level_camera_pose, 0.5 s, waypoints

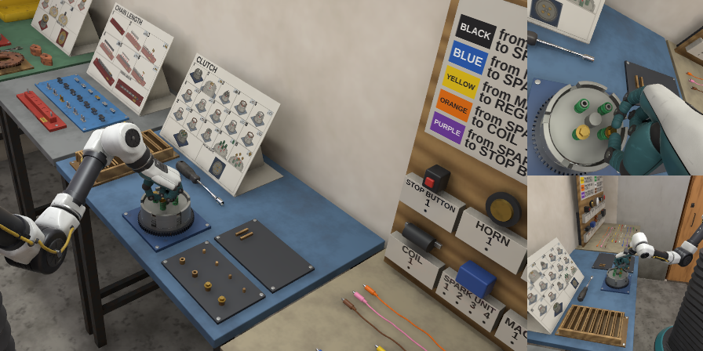R -196 898 1162, -8 100 -1, 97 8 21, 0, tips 17 36 106, 21 56 107, 7 45 63, -10 42 56, -22 42 51. Base. Camera 1852, 4 57 82, 100 -7 0
R451724540492600499597508521000t500500500i500500500m500500500r500500500l500500500 B500500500

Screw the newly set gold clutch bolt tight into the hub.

R450725541493600503589508455000t501502499i500499499l501499500
